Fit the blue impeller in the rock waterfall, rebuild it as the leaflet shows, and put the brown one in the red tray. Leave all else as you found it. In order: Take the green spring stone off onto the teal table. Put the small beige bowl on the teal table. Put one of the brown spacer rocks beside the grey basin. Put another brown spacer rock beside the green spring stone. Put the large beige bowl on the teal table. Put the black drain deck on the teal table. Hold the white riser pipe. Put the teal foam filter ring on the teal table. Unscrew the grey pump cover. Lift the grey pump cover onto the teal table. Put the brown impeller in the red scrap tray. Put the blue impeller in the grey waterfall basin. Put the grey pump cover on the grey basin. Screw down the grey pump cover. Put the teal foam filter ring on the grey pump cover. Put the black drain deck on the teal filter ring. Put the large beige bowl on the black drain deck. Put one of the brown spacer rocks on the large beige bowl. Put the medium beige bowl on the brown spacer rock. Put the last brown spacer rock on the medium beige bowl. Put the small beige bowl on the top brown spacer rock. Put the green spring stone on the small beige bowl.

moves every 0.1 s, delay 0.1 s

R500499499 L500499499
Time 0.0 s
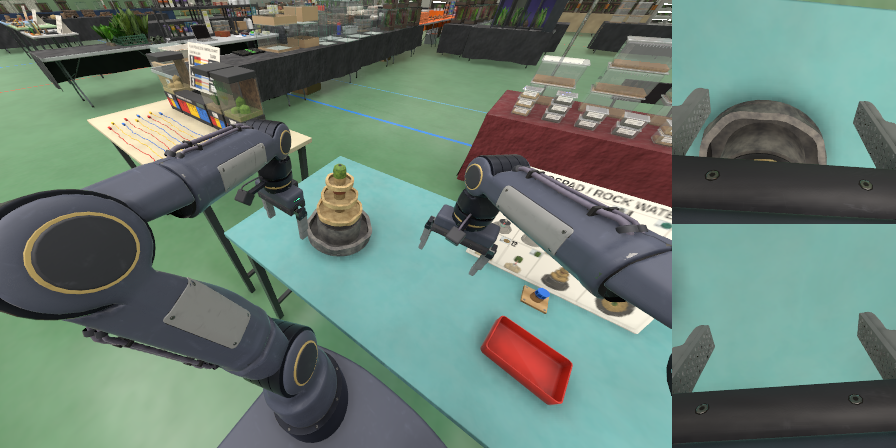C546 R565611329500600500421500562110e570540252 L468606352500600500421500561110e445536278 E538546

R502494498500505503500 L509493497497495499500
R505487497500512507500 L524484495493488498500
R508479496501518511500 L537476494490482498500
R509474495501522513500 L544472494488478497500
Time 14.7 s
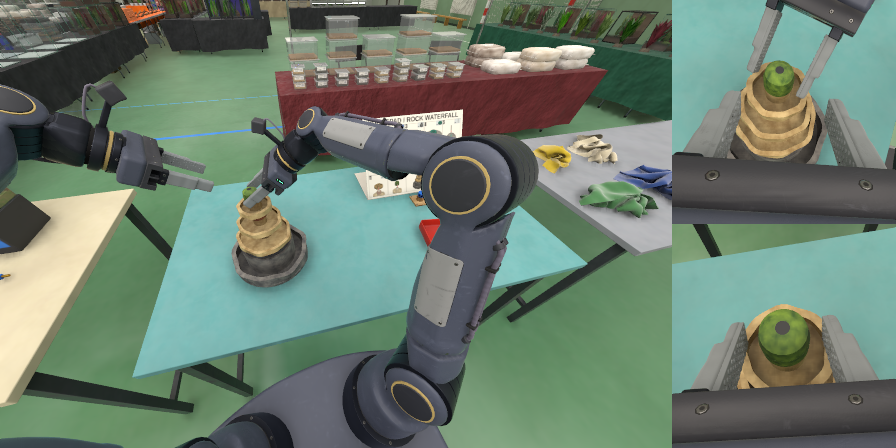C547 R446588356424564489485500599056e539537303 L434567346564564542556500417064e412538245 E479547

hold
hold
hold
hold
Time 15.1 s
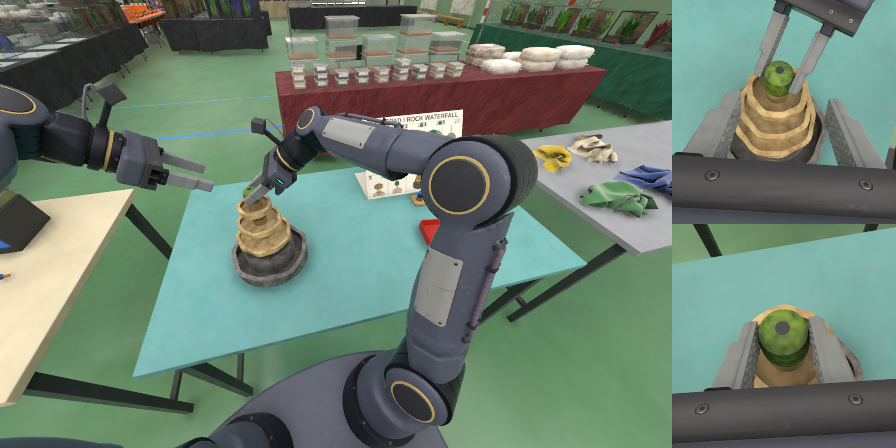C547 R446588356424564489485500599036e539537303 L434567346564564542556500417064e412538245 E479547

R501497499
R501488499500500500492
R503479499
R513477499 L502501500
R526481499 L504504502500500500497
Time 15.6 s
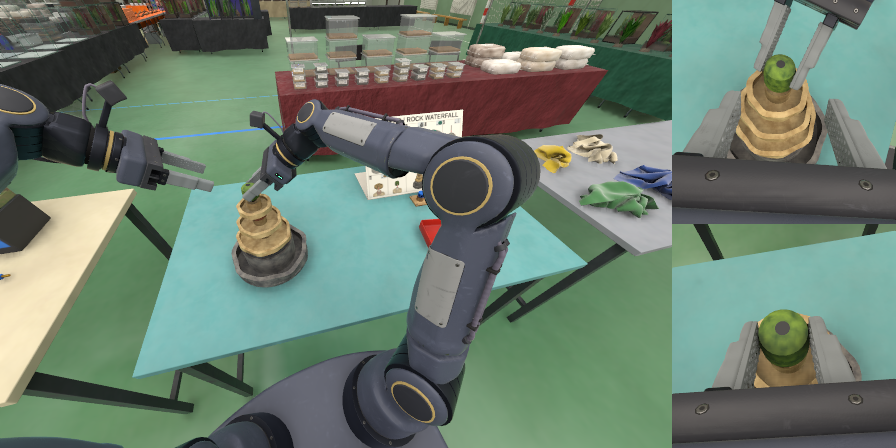C547 R447582356424564489485500599036e541536301 L434567346564564542556500417064e412538245 E479547

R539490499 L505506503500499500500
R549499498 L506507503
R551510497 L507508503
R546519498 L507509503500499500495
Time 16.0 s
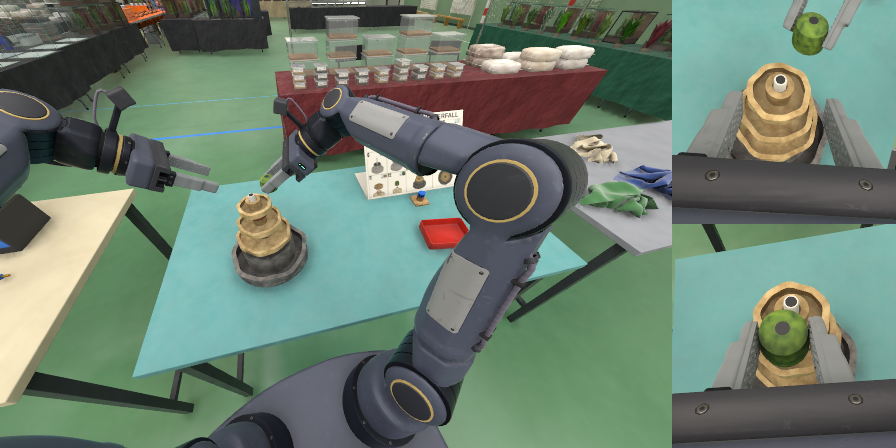C547 R461579356424564489486500599036e549535297 L436570348563564543556499417061e412538245 E479547

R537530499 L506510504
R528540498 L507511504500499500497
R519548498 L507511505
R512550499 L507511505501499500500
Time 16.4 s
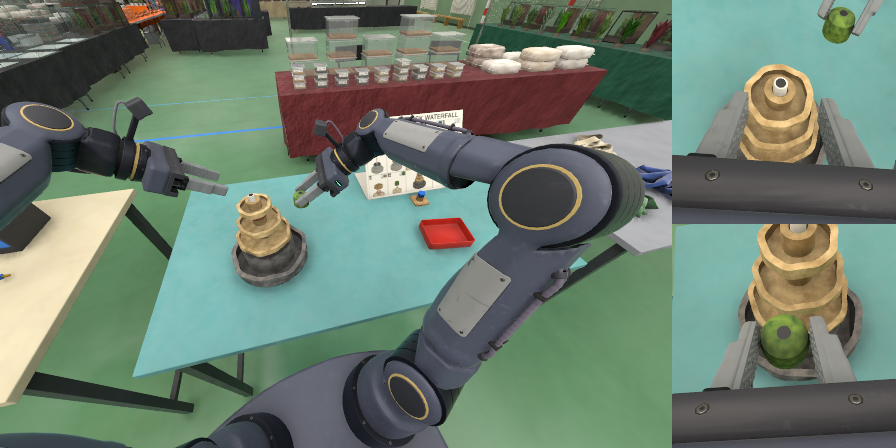C547 R477591356424564489485500599036e555535294 L438574350563564543557499418053e412538246 E479547

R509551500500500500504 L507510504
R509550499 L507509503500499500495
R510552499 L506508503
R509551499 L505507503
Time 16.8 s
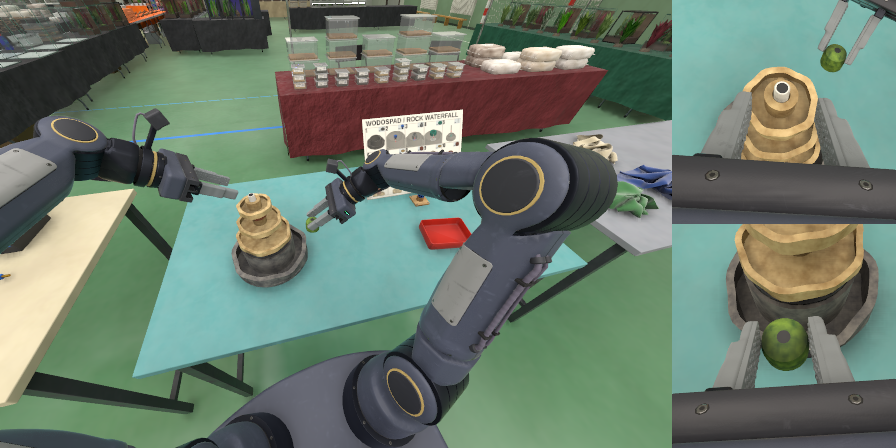C547 R482616356424564489485500599035e552538302 L442579352562564544558500419048e412539248 E479547

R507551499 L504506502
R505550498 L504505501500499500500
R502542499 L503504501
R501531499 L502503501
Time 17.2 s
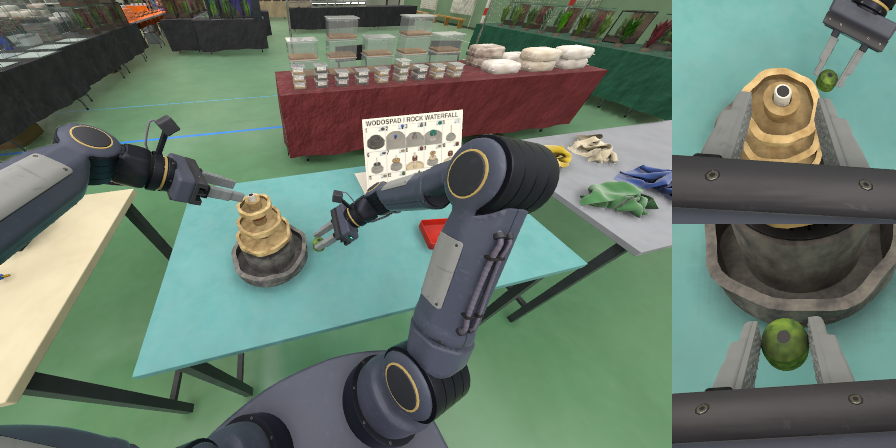C547 R485635356424564488485500599035e550542311 L443582353562564545559499419048e412539249 E479547

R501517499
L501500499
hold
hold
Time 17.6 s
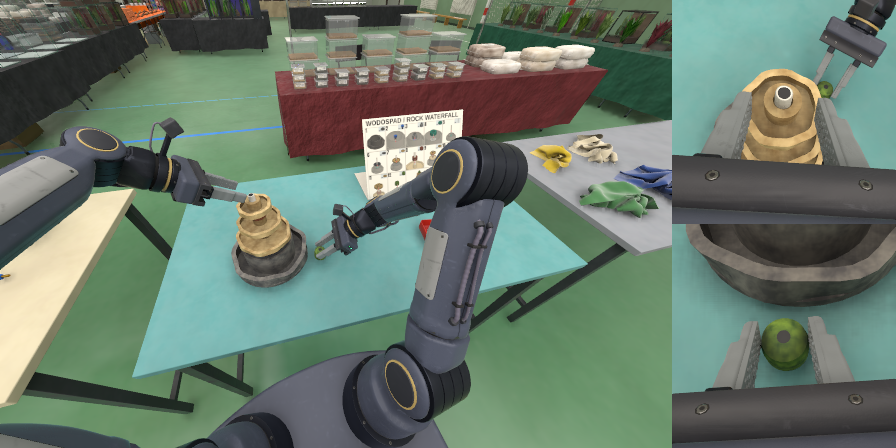C547 R485644356424564489485500599035e548545316 L444583354562564545559500419048e412539249 E479547

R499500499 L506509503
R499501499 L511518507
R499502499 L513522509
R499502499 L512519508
